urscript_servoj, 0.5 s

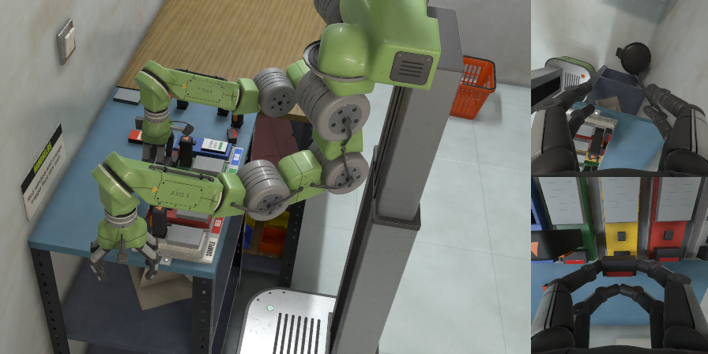R joints -27 -4 62 53 122 145 60, 482 2 98, -1 -1 -100, 1 100 -1, 40, tips 19 -28 146, 18 28 146, -18 5 140, -18 -6 140. L joints 30 -14 81 51 73 -162 -122, 441 407 164, 0 0 -100, 96 27 0, 76, tips 18 46 146, 18 -46 147, -18 -46 147, -18 46 147. Torso joints 766. Base. Camera 127 1241 1226, 5 -74 -67, -99 -14 9
servoj([-0.4626, -0.0684, 1.0825, 0.9185, 2.1313, 2.5237, 1.0395]) # right
rq_move(174) # right
set_thumb([0.019, -0.028, 0.146]) # right
set_index([0.018, 0.028, 0.146]) # right
set_middle([-0.018, 0.005, 0.140]) # right
set_ring([-0.018, -0.006, 0.140]) # right
servoj([0.5268, -0.2474, 1.4164, 0.8861, 1.2658, -2.8255, -2.1281]) # left
rq_move(101) # left
set_thumb([0.018, 0.046, 0.146]) # left
set_index([0.018, -0.046, 0.147]) # left
set_middle([-0.018, -0.046, 0.147]) # left
set_ring([-0.018, 0.046, 0.147]) # left
set_torso([0.766])
set_base([0.000, 0.000, 0.0000])

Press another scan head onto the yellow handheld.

servoj([-0.4712, -0.0505, 0.9689, 0.9726, 2.2120, 2.4247, 1.1222]) # right
rq_move(204) # right
set_thumb([0.019, -0.003, 0.137]) # right
set_index([0.018, -0.007, 0.132]) # right
set_middle([-0.018, -0.004, 0.135]) # right
set_ring([-0.018, 0.003, 0.135]) # right
servoj([0.5275, -0.2467, 1.4157, 0.8852, 1.2663, -2.8251, -2.1288]) # left
rq_move(100) # left
set_index([0.018, -0.047, 0.146]) # left
set_middle([-0.018, -0.047, 0.146]) # left
set_base([0.000, 0.000, 0.0001])
